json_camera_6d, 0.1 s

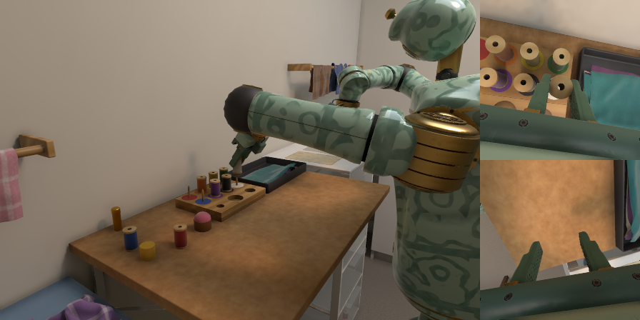R 314 -38 1015, -10 94 34, -79 -28 54, 55. L -9 5 1005, -45 70 56, 62 -21 76, 28. Base. Camera 1238, -1 -96 -26
{"right": {"position": [0.314, -0.038, 1.015], "rotation": [-0.602, 0.212, -0.770, -0.792, -0.284, 0.541], "gripper": 0.055}, "left": {"position": [-0.009, 0.005, 1.005], "rotation": [-0.648, -0.684, 0.335, 0.617, -0.212, 0.758], "gripper": 0.028}, "base": [0.000, 0.000, 0.000]}

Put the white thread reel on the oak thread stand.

{"right": {"position": [0.314, -0.038, 1.015], "rotation": [-0.602, 0.212, -0.770, -0.792, -0.286, 0.540], "gripper": 0.055}, "left": {"position": [-0.009, 0.007, 1.005], "rotation": [-0.648, -0.684, 0.335, 0.617, -0.212, 0.758], "gripper": 0.000}, "base": [0.000, 0.000, 0.000]}
